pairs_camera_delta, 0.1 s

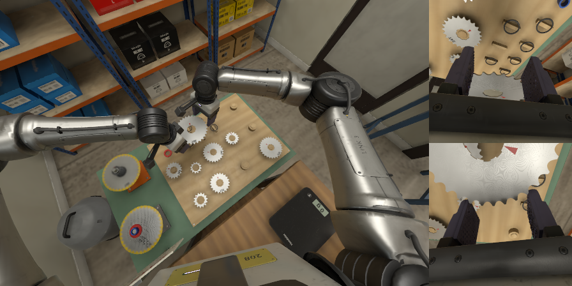R -42 -106 569, -11 47 88, -76 -61 24, 63. L -136 -2 531, 10 23 97, -76 -61 23, 62. Base. Camera 686, 0 -36 -93

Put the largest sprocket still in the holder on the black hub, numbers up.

R: position x=-4 y=+3 z=-2 rotation rx=-0.4 ry=-0.5 rz=+0.1 grip=-1 | L: position x=+1 y=-2 z=-1 rotation rx=+0.4 ry=+0.5 rz=+0.1 grip=-1 | base forward=-2 left=+2 turn_left=+0.7
